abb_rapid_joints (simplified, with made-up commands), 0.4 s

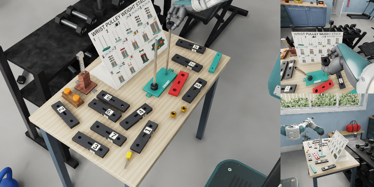R joints 84 54 -86 119 44 -71 113, 575 -104 310, 25 44 -86, 87 -50 0, 19, tips 16 21 124, 15 66 125, 7 45 63, -10 43 56, -22 42 51. Torso joints 729. Base. Camera 54 882 1108, 38 -55 -75, -82 -57 0
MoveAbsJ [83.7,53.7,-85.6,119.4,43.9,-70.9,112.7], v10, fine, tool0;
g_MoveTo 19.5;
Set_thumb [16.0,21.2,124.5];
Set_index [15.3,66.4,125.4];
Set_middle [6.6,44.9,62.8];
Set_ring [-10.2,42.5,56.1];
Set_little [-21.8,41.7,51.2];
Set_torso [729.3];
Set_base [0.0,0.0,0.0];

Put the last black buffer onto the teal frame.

MoveAbsJ [82.9,53.8,-85.8,119.6,42.9,-70.5,113.2], v20, fine, tool0;
g_MoveTo 4.1;
Set_thumb [17.0,29.9,123.6];
Set_index [16.4,58.4,123.4];
Set_middle [6.6,45.0,62.8];
Set_ring [-10.4,42.8,56.0];
Set_little [-21.1,40.9,51.5];
Set_base [0.0,0.1,0.0];
